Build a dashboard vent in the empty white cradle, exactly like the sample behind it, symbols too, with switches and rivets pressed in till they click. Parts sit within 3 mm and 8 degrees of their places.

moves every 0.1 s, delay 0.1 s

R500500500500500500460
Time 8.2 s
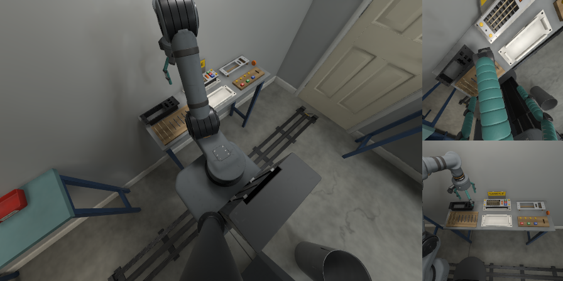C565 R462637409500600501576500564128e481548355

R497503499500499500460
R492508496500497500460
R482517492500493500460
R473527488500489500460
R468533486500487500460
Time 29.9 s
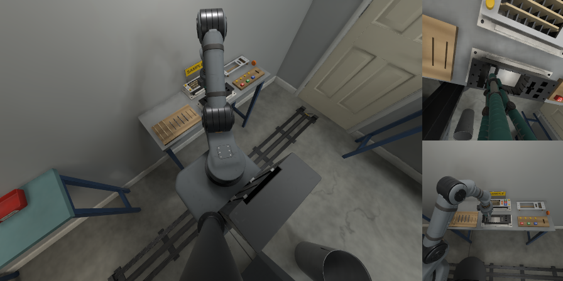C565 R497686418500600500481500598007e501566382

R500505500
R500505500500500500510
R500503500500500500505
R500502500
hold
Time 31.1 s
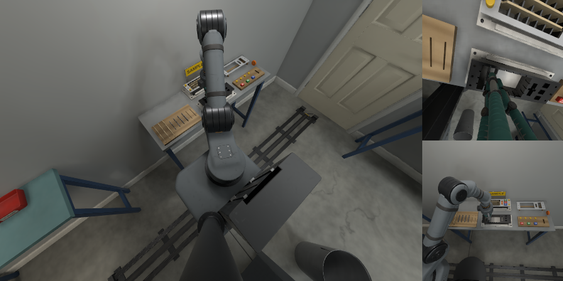C565 R497686418500600500481500598013e501566382

R472491479e476488485
R463495473
R460498471
R461500470
R462500471
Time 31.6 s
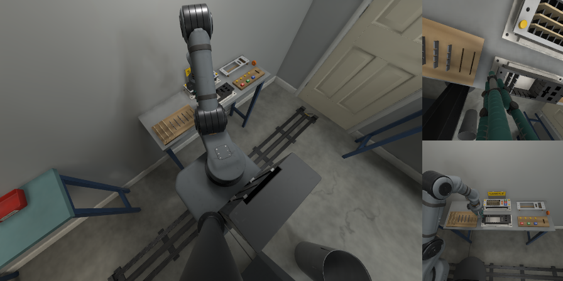C565 R481683406500600501481499598020e490560375

R460500471
R460500471
R464503473
R469506476
R478513484
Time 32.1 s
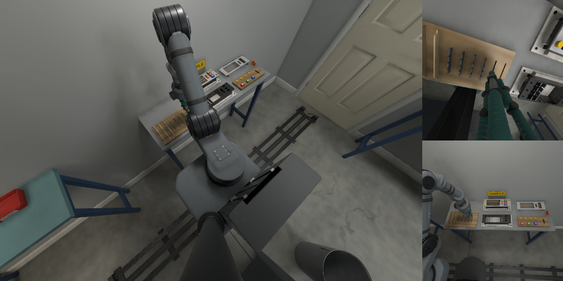C565 R460684391500600501481499598020e474558366

R488518491
R495516497
R499510499
R500504500
R500501500
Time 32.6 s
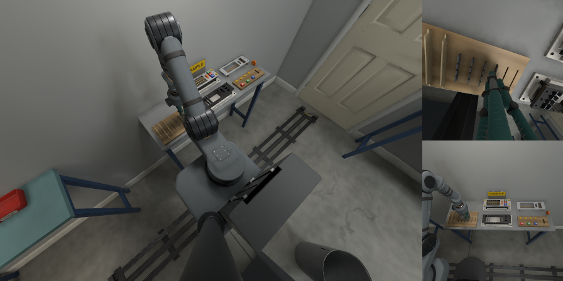C565 R455691387500600500481500598020e466562367

hold
hold
hold
R500504500500501500500
R500508500
R500509501
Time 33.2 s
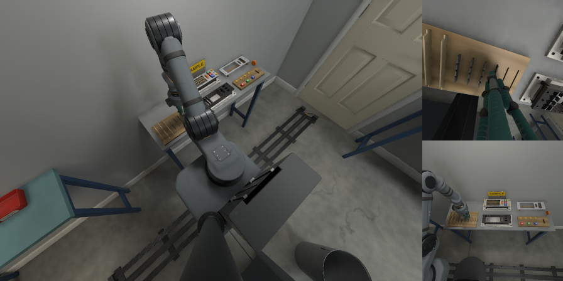C565 R455692387500600500482500598020e466563367

R500507501500500500481
hold
R500502500
R500501500
hold
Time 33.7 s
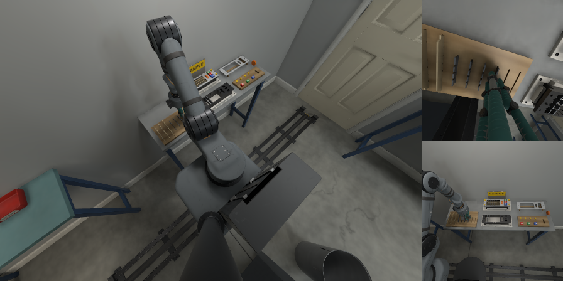C565 R455695387500600500482500598020e465565369

hold
R500498500
R500492500
R501484500
R504471502
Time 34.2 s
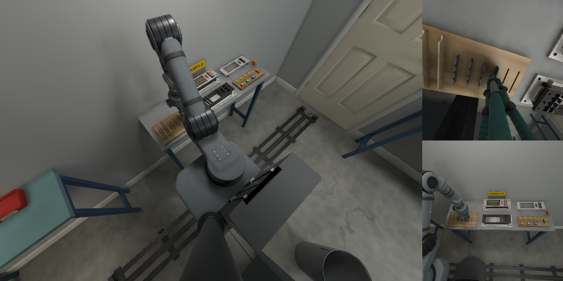C565 R455693387500600500482500598008e466564368

R509462506
R522470516
R534485526
R540495531
R542499532
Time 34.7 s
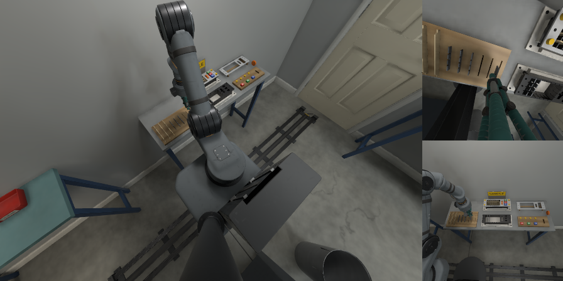C565 R466679396500600500482500598007e477555365

R542500531
R541500530
R540500530
R537501528
R533500525501499499500
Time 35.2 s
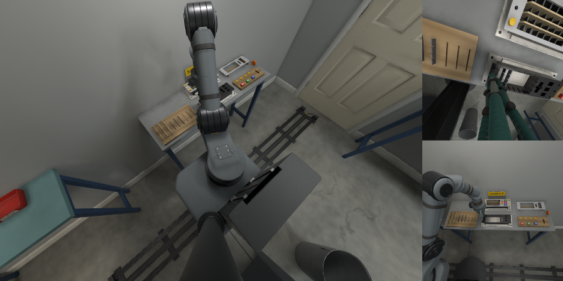C565 R488679412500600500482500598007e493559374

R527500520
R521501516
R516504512
R509505507
R504506503
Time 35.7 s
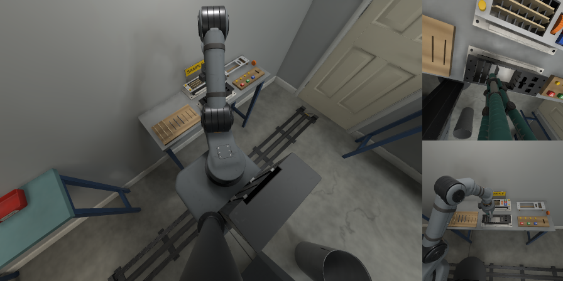C565 R501680421500600500481500598007e503563380

hold
hold
hold
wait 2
R500501500
hold
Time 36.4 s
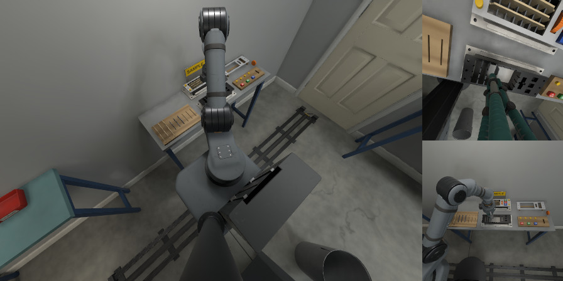C565 R501681421500600500481500598007e503564381

R500502500
R500503500
R500504500
R500505500
R500505500
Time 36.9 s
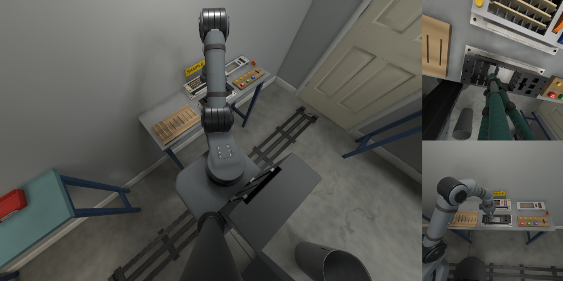C565 R501682421500600500481500598007e503565381

R500505500
R500505500
R500505500
R500505500
R500505500
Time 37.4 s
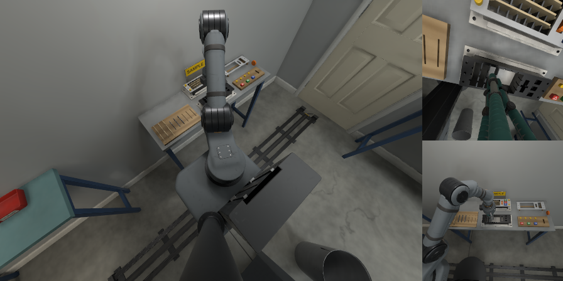C565 R501685421500600500481500598007e503567383

R500505500
R500505500
R500504500500500500510
R500502500500500500505
R500501500
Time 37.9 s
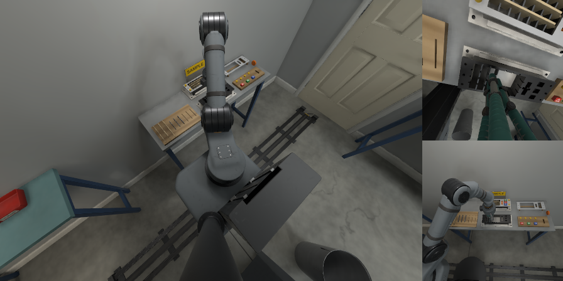C565 R501688421500600500481500598008e503568384

hold
hold
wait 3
R500493500
R497486498500500500507
R485487489
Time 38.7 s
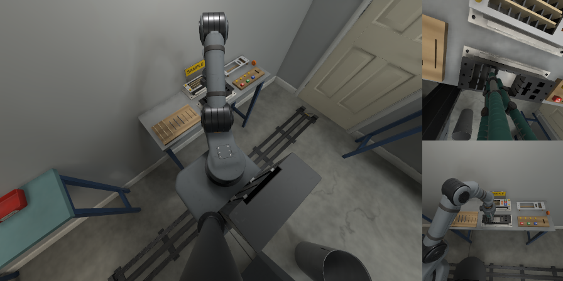C565 R501687421500600500481500598013e503568383

R471492478
R462496472500500500500
R460499470
R461500469
R460500469
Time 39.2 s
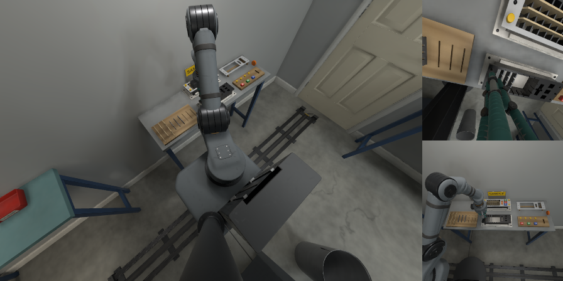C565 R486683410500600501481499598017e493561376

R460500470
R460500470
R460499470
R461500470
R463502472
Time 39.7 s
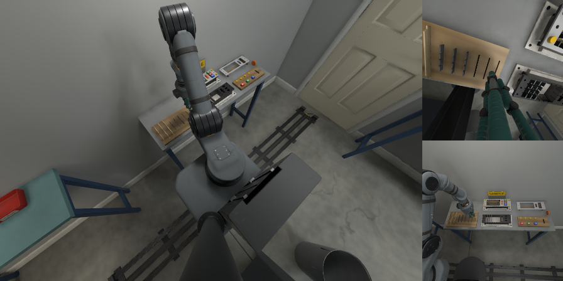C565 R464683393500600501481499598020e476557367

R467506475
R477513482
R487518490499501501500
R495516496
R499511499
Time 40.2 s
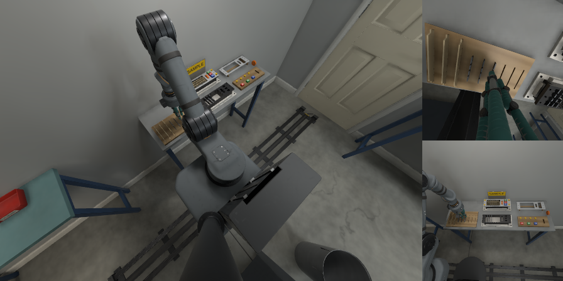C565 R450687382500600500481500598020e463560362

R500505500
hold
hold
hold
hold
R500504500
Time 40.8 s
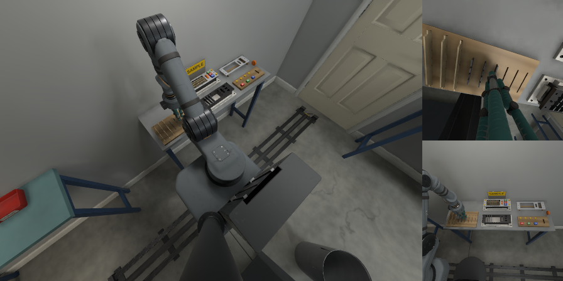C565 R449691382499600500482500598020e461562364

R500507500501499500500
R500508500
R500507500500500500481
R500504500
hold
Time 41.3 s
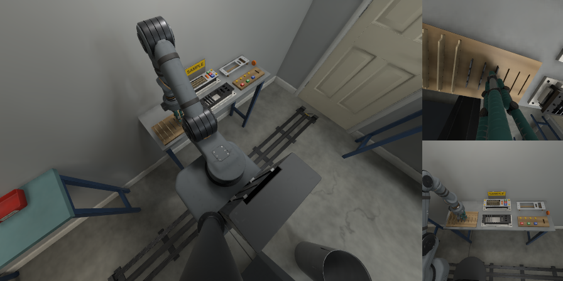C565 R449694382499600500481499598018e460564365

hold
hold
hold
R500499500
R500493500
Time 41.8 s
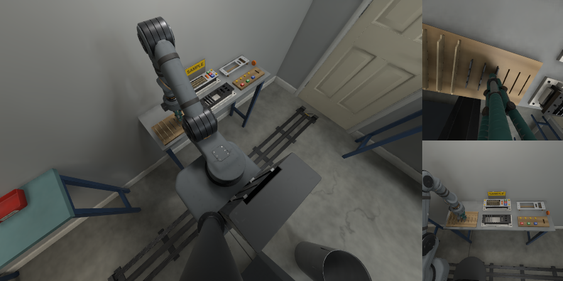C565 R449694382499600500481499598007e460565365

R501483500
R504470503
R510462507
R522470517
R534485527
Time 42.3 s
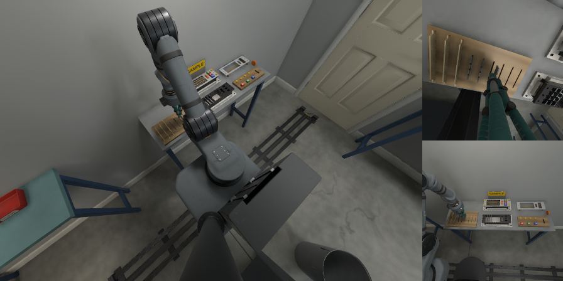C565 R451682383499600501481499598009e466556360

R541495533
R543499533
R542500532
R541500531
R542500532
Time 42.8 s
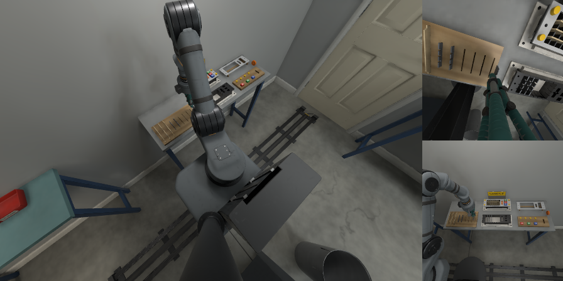C565 R471678399499600500481500598008e483556368

R541501532
R540500531
R538500529
R533500525501500499500
R529501522
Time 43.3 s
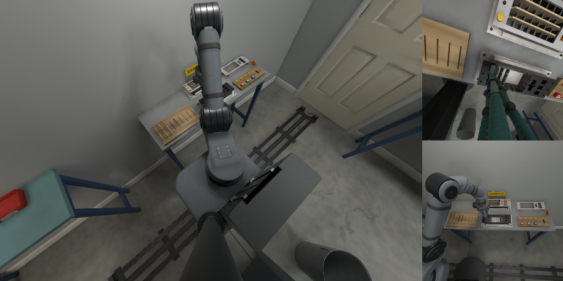C565 R493678416499600500481500598007e499561377

R523502518
R517503513
R509505507
R503505504
R500503501
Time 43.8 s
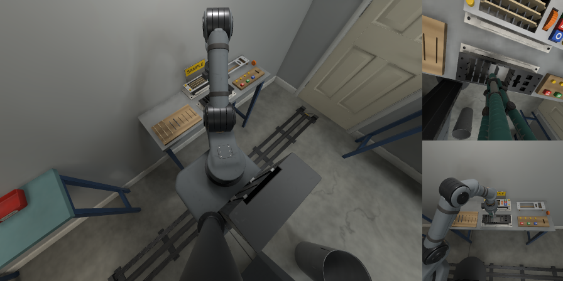C565 R505680424500600500481500598007e506565382

R500501500
hold
hold
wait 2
R500501500
R501503500
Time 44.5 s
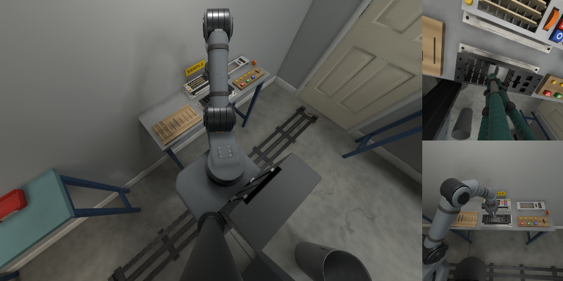C565 R505681425500600501481499598007e507565382

R501504500
R500504500
R500504500
R500505500
R500505500
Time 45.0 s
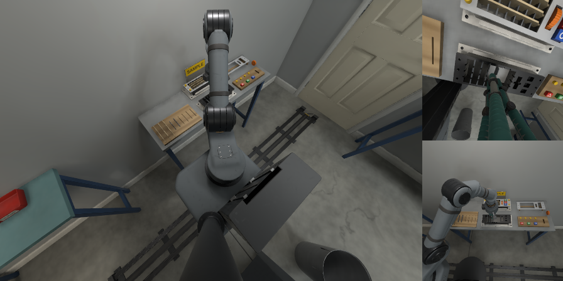C565 R505682425500600501481500598007e507567383

R500505500
R500505500
R500505500
R500505500
R500505500
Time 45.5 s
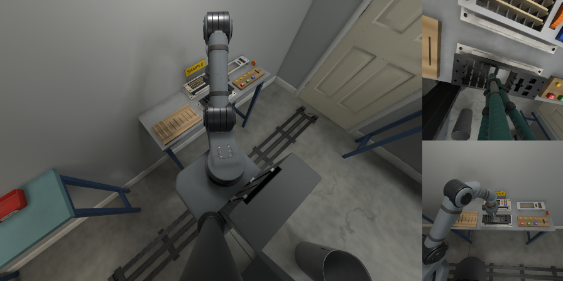C565 R505685425500600501481500598007e507568384

R500505500
R500505500500499500510
R500503500500499500505
hold
hold
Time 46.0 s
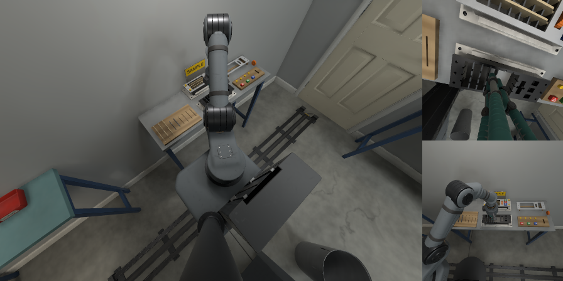C565 R505688425500600500481500598013e506570385

hold
R500501500
hold
hold
hold
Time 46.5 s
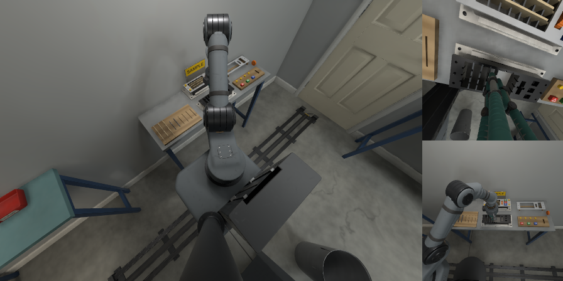C565 R505688425500600500481500598013e506570385

R500492500
R497485498500500500506
R485486488
R470493476
R461497471
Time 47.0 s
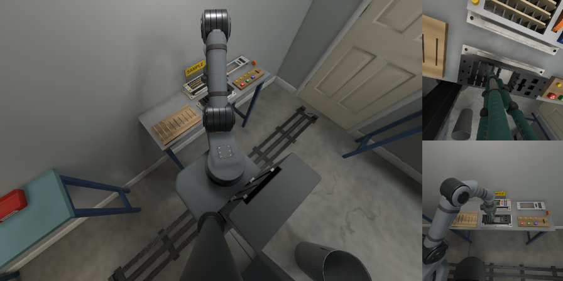C565 R500683421500600501481499598019e504566382

R459499469
R460500468
R460500468
R459500468
R458500468
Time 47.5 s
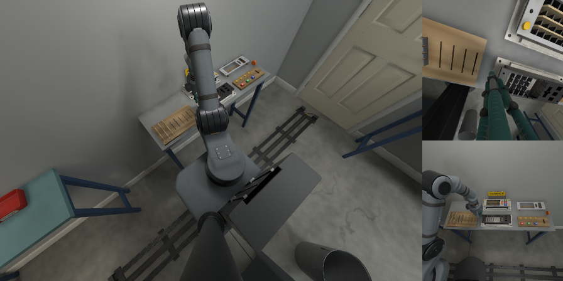C565 R481683406500600501481499598019e489560374

R459500468
R460500469
R460500469
R460500469499501501500
R462502470
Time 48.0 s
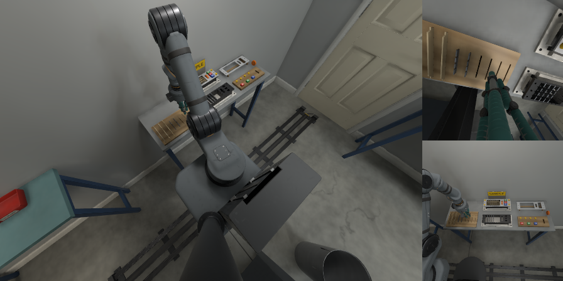C565 R456683387500600501481499598019e471557364

R466505472
R476512481
R486518490
R494516496
R498510499
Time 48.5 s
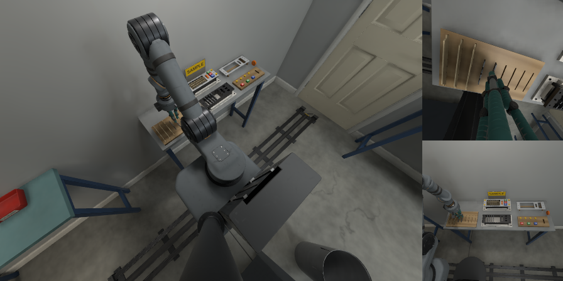C565 R443689376500600500482500598019e458560358

R500505500
hold
hold
hold
hold
R500504500
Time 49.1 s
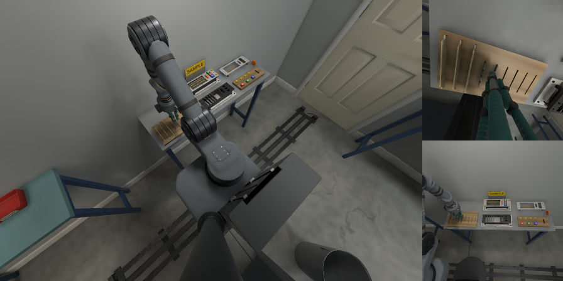C565 R443691376499600500482500598019e457562360

R500508500
R499509500
R499507500500500500481
R500504500
R500502500
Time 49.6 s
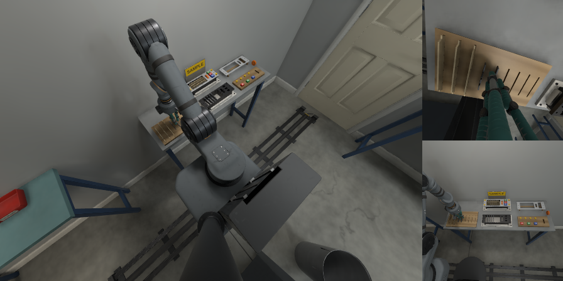C565 R443694376499600500482500598018e455564361

hold
hold
hold
R500499500
R500493500
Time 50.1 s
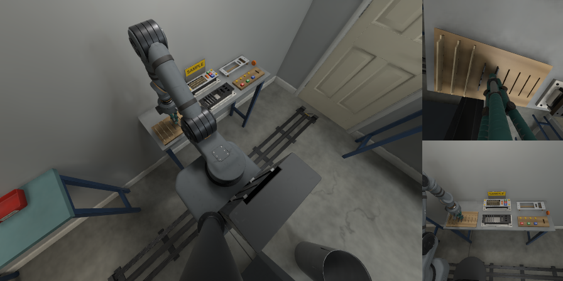C565 R443695376499600500482500598008e455565362

R501483500
R505469503
R511461508e520473482
R524470518e526481494
R535485526500500499500
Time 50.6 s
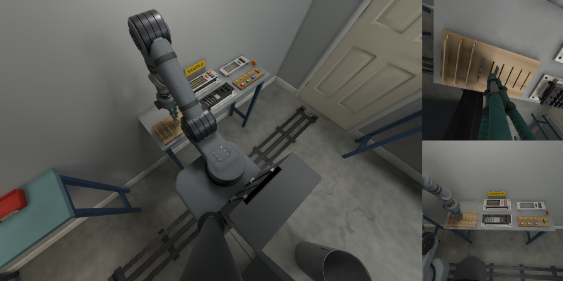C565 R445683378499600500481499598007e461556356

R541496533
R543499535
R543500533
R542499532
R542500533
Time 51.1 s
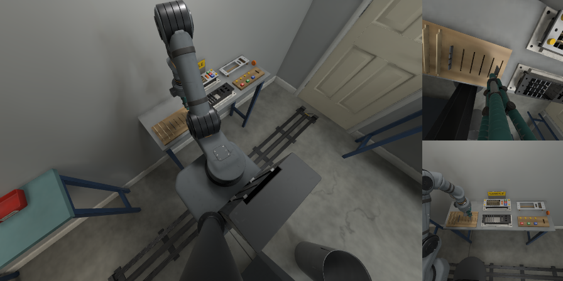C565 R466679394499600500481500598007e478555364

R542500533
R542500533
R541500532
R541500532
R538500530
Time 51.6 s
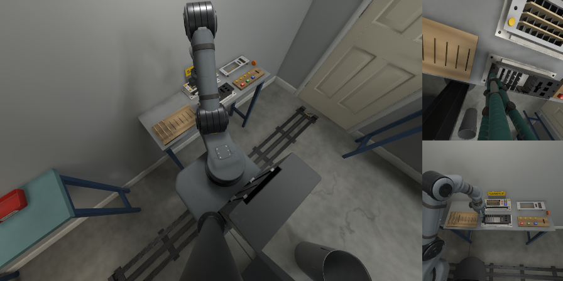C565 R487678410500600500481500598007e495559375

R534501527
R529501523
R522501518
R516503513
R509505507
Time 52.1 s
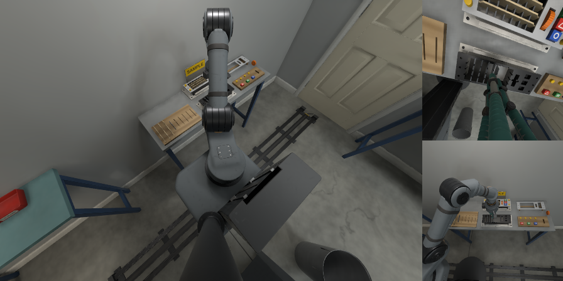C565 R506679426500600500481500598007e507565382

R504506503
hold
hold
hold
hold
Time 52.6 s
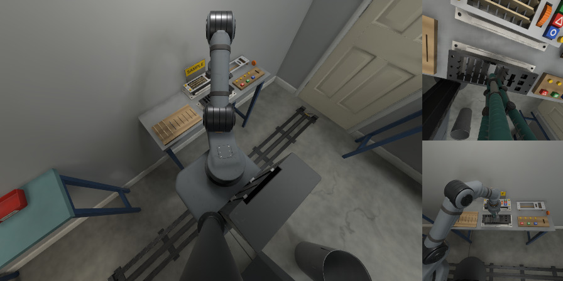C565 R509681428500600500481500598007e509567383

R499500500500499500500
hold
R500500500
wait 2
R500502501
R499503501
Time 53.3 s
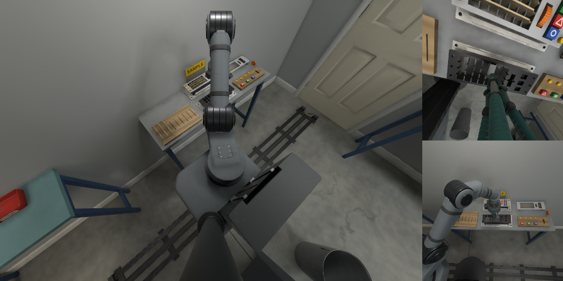C565 R509681428500600500481500598007e509567383

R499503500
R499503500
R500504500
R500505500
R500506500
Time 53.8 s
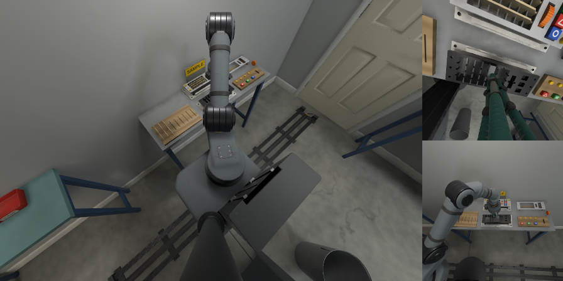C565 R508683428500600500481500598007e509569384

R500506500
R500505500
R500504500
R500505500
R500505500
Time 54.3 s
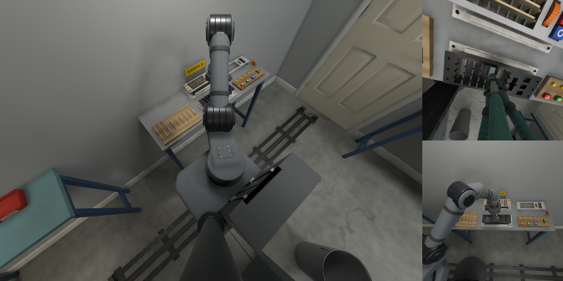C565 R509686428500600500481500598007e509570385

R500505500
R500505500500500500510
R500504500500500500505
hold
hold
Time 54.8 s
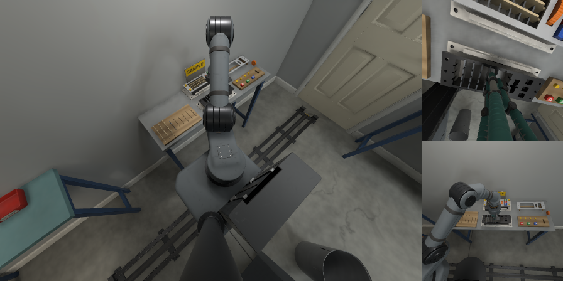C565 R509688428500600500481500598013e509572386

R500500500
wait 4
R500492500
R497485497500500500507
R484487487
R469493476
R460497470
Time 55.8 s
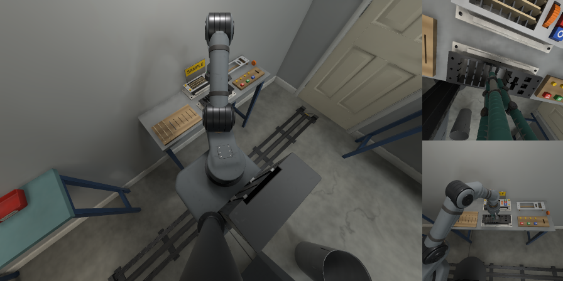C565 R506684426500600500481500598018e506568384

R458499468
R460500467
R459500467
R459500468
R459500468
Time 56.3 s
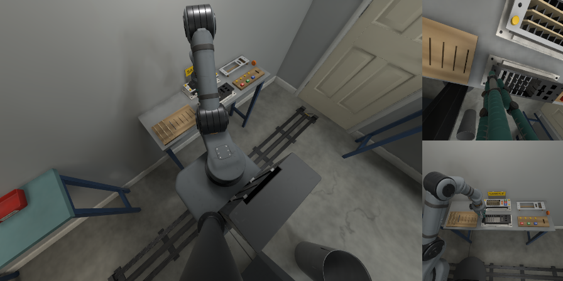C565 R486683410500600501481499598020e491561375

R460500468
R460500468
R460500467
R459500468
R458500468500501500500
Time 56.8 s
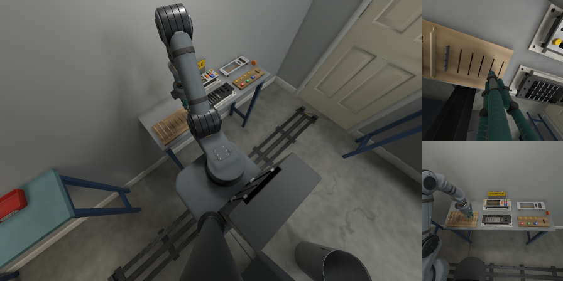C565 R462683391500600501481499598020e473557365

R459500468
R462502469
R466505472
R476512480
R486518489
